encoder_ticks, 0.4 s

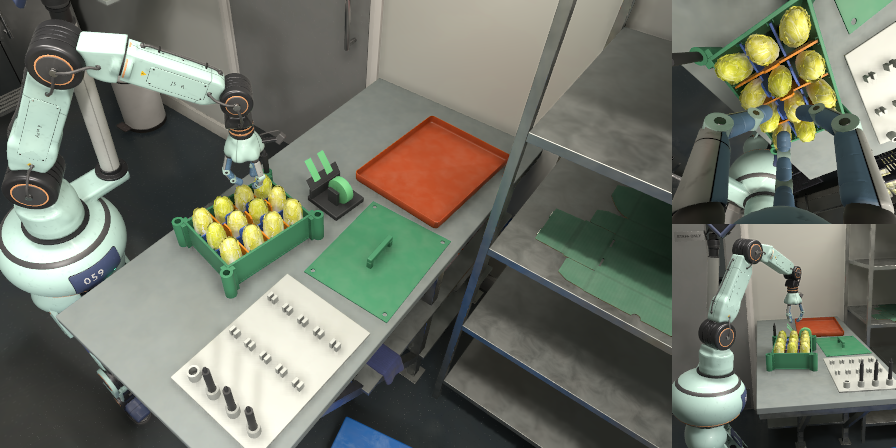R joints -46 18 95 -5 62 116, 339 353 227, -1 1 -100, 39 -92 -1, 31, tips 0 -24 146, 20 12 147, -21 12 146. Torso joints 281. Base. Camera 1125 -289 1152, -42 53 -74, 78 62 1
1522,2252,3125,1988,2756,3363,31,0,-24,146,20,12,147,-21,12,146,281,0,0,2048

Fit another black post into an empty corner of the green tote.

1654,2222,3149,1996,2751,3282,31,0,-24,146,20,12,147,-21,12,146,281,0,0,2048
